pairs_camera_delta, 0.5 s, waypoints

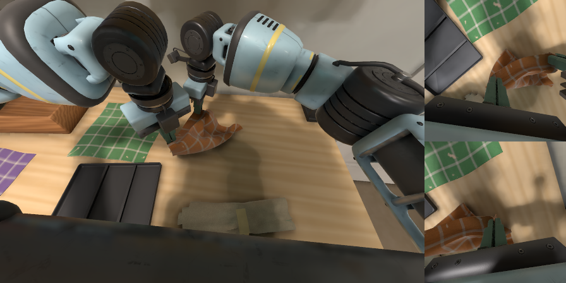R -45 -105 481, -13 52 85, 33 -78 53, 3. L -104 -11 365, -4 52 86, 78 -52 35, 2. Base. Head 5 55. Camera 429, 0 -57 -82

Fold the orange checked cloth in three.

R: position x=+43 y=-21 z=-46 rotation rx=+1.1 ry=+7.1 rz=+15.1 grip=+2 | L: position x=+2 y=-33 z=-30 rotation rx=+3.5 ry=+4.4 rz=+8.2 grip=-2 | base forward=+0 left=+0 turn_left=+0.0
